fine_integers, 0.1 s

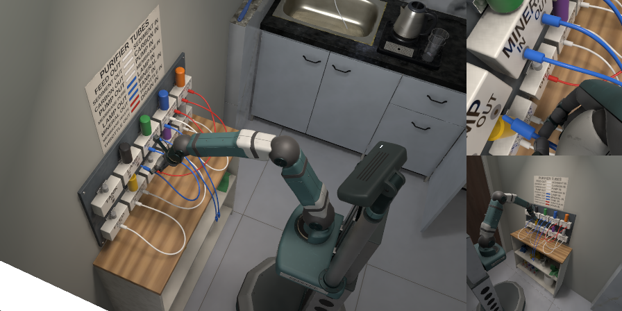R 691 82 1082, 50 60 -62, 6 -74 -67, 0, tips 18 38 107, 19 53 108, 6 45 63. Base. Camera 115 889 2517, 18 -57 -80, -92 -38 6
69096,8212,108226,-23174,1713,-6541,0,1774,3761,10668,1895,5261,10815,648,4475,6266,0,0,0

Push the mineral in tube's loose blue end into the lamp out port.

69624,8179,108111,-23200,1718,-6549,0,1896,5095,9857,2159,4015,9988,647,4458,6327,-2,0,0
